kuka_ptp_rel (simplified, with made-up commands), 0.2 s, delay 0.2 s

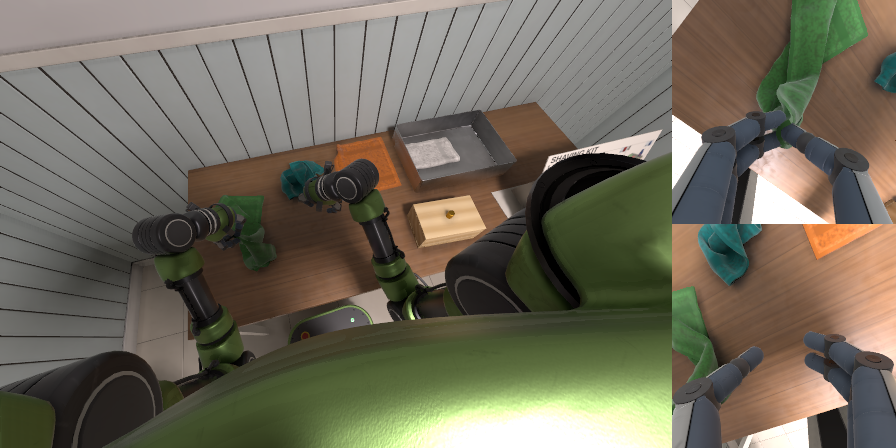R joints -14 -4 137 27 -92 135, 445 -85 213, 26 0 -97, -40 -91 -11, 39, tips 0 -29 145, 12 27 147, -12 28 147. L joints 1 -6 141 32 -98 139, 424 168 214, 15 0 -99, 59 -80 9, 0, tips 0 5 142, 12 -7 145, -12 -7 145. Torso joints 701. Base. Camera 91 -19 835, 41 -13 -90, -31 -95 0

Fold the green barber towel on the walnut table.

R: GRIP(39.2)
L: PTP_REL {A1 0.21, A2 -2.54, A3 -1.63, A4 0.74, A5 0.41, A6 -2.67}
